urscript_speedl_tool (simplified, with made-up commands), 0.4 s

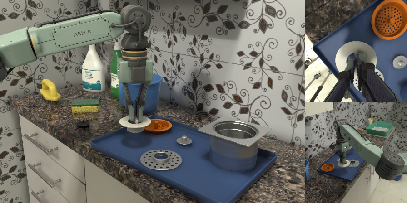R -42 295 783, 0 100 0, 96 0 27, 5. Base. Camera 1211, 0 31 95, 100 -1 0

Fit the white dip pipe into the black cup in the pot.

speedl(in_tool([-0.141, 0.156, -0.109, 0.01, 0.00, 0.31]), a=5)
rq_move(255)
set_base([0.000, 0.000, 0.000])
